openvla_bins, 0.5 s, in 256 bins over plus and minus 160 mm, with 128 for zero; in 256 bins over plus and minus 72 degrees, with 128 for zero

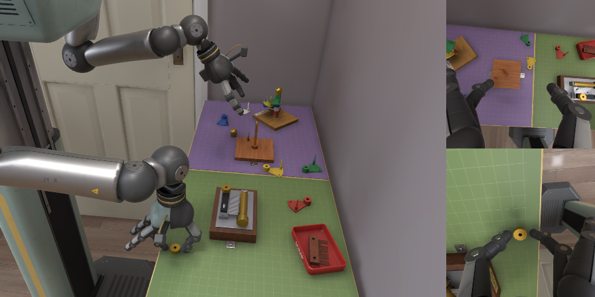R -111 225 818, -3 83 56, -100 -7 6, 30, tips 0 -24 145, 23 101 130, 0 23 146, -23 102 129. L 49 -138 1021, 54 73 42, -9 55 -83, 93, tips 0 56 145, 23 -102 129, 0 -55 146, -23 -102 129. Base. Camera 666, 3 -83 -56

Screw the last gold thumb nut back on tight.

128 128 128 128 128 128 38 128 129 128 128 128 128 128 127 128 128 128 128 128 128 128 128 128 128 188 128 128 128 128 128 128 128 128 128 128 128 128 128 128 128
